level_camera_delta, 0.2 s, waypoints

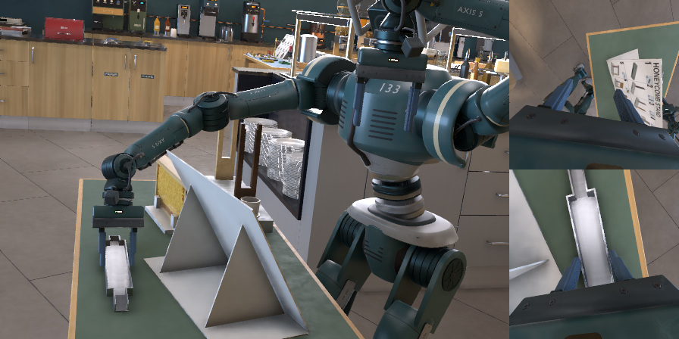R -252 572 1270, 10 91 -39, -97 0 -26, 51. L 237 172 1049, 1 100 0, -100 1 9, 76. Base. Camera 598, 2 26 97, 100 -9 0

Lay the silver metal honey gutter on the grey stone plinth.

R490450490500500500490 L500500500500499500500 B500500500
